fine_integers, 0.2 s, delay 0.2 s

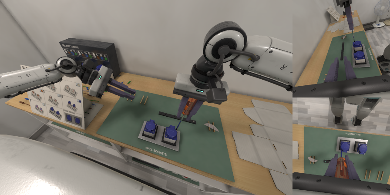R 388 -51 219, 0 0 -100, 3 100 0, 25. L 431 187 215, 26 -79 -55, -96 -19 -19, 20. Base. Camera 146 24 546, 64 21 -74, 31 -95 0
38785,-5141,21894,-464,-31392,-22,2476,43093,18740,21530,17848,-16324,11335,1987,0,0,0

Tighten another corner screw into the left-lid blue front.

38816,-4993,21711,12347,-28856,16,0,43083,18740,21528,17846,-16323,11336,1987,-1,1,-4
